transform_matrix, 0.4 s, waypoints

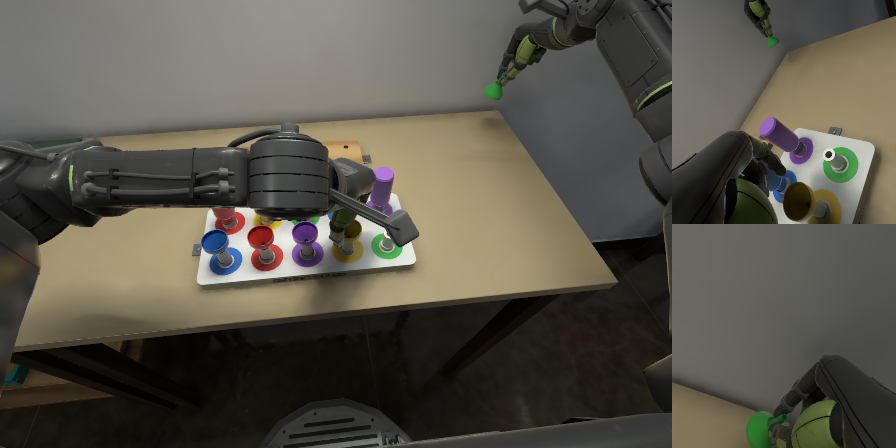R 714 -427 131, 13 16 -98, 98 -17 10, 0, tips 15 37 124, 16 55 126, 7 45 65, -10 42 58, -21 41 53. L 391 -60 100, 8 1 -100, -82 57 -6, 36, tips 16 -11 125, 15 -81 125, 7 -44 66, -10 -42 58, -22 -40 52. Base. Camera 98 -9 487, 60 -6 -80, -10 -99 0
right matrix: 0.149 0.981 0.127 0.714 0.973 -0.168 0.157 -0.427 0.175 0.100 -0.979 0.131; gripper: 0.000; thumb: 0.015 0.037 0.124; index: 0.016 0.055 0.126; middle: 0.007 0.045 0.065; ring: -0.010 0.042 0.058; little: -0.021 0.041 0.053
left matrix: -0.572 -0.816 0.083 0.391 -0.818 0.574 0.011 -0.060 -0.057 -0.062 -0.996 0.100; gripper: 0.036; thumb: 0.016 -0.011 0.125; index: 0.015 -0.081 0.125; middle: 0.007 -0.044 0.066; ring: -0.010 -0.042 0.058; little: -0.022 -0.040 0.052
base: 0.000 0.000 0.000

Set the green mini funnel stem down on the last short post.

right matrix: 0.176 0.980 0.094 0.687 0.900 -0.198 0.389 -0.385 0.400 0.016 -0.917 0.180; thumb: 0.016 0.041 0.123; index: 0.016 0.052 0.125; middle: 0.007 0.044 0.069; ring: -0.010 0.041 0.062; little: -0.021 0.040 0.056
left matrix: -0.530 -0.848 0.016 0.395 -0.845 0.526 -0.097 -0.050 0.074 -0.065 -0.995 0.163; gripper: 0.040; thumb: 0.015 -0.009 0.125; index: 0.015 -0.085 0.125; middle: 0.007 -0.043 0.074; ring: -0.010 -0.040 0.066; little: -0.022 -0.039 0.057
base: 0.000 -0.001 0.001
